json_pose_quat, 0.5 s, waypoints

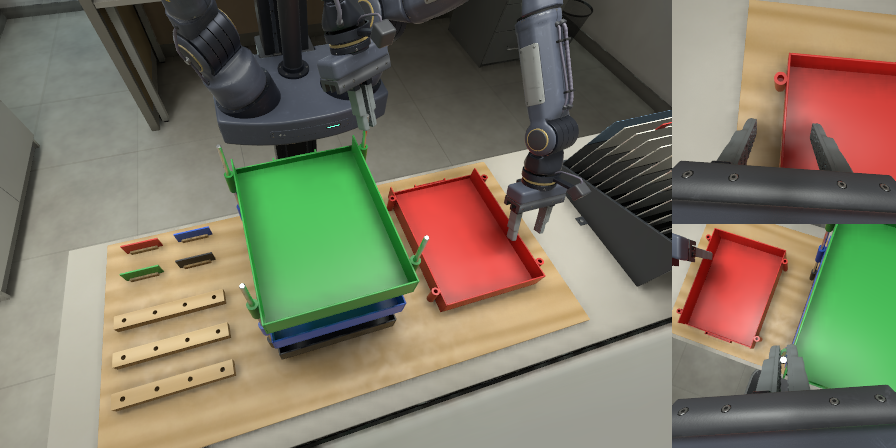R 420 48 322, 39 18 -91, 41 -91 0, 6. L 600 393 81, 42 0 -91, 0 -100 0, 60. Base. Camera 861 -148 749, -50 17 -85, 28 96 3
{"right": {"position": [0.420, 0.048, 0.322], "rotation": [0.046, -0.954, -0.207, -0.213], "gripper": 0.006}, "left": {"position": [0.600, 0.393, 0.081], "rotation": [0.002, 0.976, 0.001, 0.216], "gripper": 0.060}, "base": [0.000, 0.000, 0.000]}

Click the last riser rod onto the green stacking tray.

{"right": {"position": [0.420, 0.047, 0.308], "gripper": 0.000}, "left": {"rotation": [0.001, 0.976, 0.001, 0.216]}}
